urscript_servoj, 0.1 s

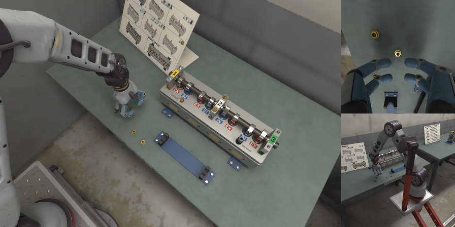R joints -17 35 115 -13 32 24, 731 117 919, 1 -12 -99, 100 7 0, 25, tips 19 -21 131, 18 20 131, -18 20 131, -18 -20 131. Torso joints 470. Base. Camera 558 -249 1639, 32 28 -91, 65 -76 -1
servoj([-0.2994, 0.6115, 2.0046, -0.2230, 0.5653, 0.4220])
rq_move(204)
set_thumb([0.019, -0.021, 0.131])
set_index([0.018, 0.020, 0.131])
set_middle([-0.018, 0.020, 0.131])
set_ring([-0.018, -0.020, 0.131])
set_torso([0.470])
set_base([0.000, 0.000, 0.0000])

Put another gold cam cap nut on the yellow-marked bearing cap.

servoj([-0.2977, 0.6458, 2.0084, -0.2319, 0.5237, 0.4342])
set_thumb([0.019, -0.020, 0.130])
set_index([0.018, 0.021, 0.131])
set_middle([-0.018, 0.021, 0.131])
